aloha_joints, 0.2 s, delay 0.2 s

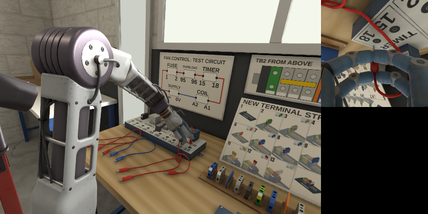R joints -19 5 115 -50 54 7, 821 6 887, 44 -51 -74, 76 65 0, 0, tips 18 -7 130, 18 3 131, -18 9 131, -18 -9 131. Torso joints 128. Base. Camera 247 -312 1246, 72 62 -32, 66 -75 5
[-0.323, 0.085, 2.010, -0.877, 0.942, 0.121, 0.00, 0.018, -0.007, 0.130, 0.018, 0.003, 0.131, -0.018, 0.009, 0.131, -0.018, -0.009, 0.131, 0.128, 0.000, 0.000, 0.000]

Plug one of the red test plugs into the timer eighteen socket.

[-0.326, 0.089, 2.009, -0.881, 0.938, 0.130, 0.00, 0.018, 0.011, 0.116, 0.018, -0.023, 0.106, -0.018, -0.019, 0.108, -0.018, 0.018, 0.109, 0.128, 0.000, 0.000, 0.000]
